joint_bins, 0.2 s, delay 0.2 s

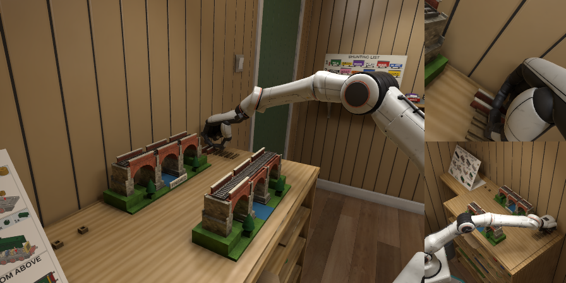R joints 8 49 57 28 40 -62, 918 -16 27, 19 7 -98, 92 32 20, 0, tips 24 56 155, 26 78 158, 9 61 105, -14 57 94, -30 55 85. Torso joints 423. Base. Camera 72 667 417, 74 -59 -32, -62 -79 2

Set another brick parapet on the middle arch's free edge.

127 119 131 119 133 135 0 128 129 128 128 127 127 128 128 126 128 128 127 128 129 126 128 128 128 128
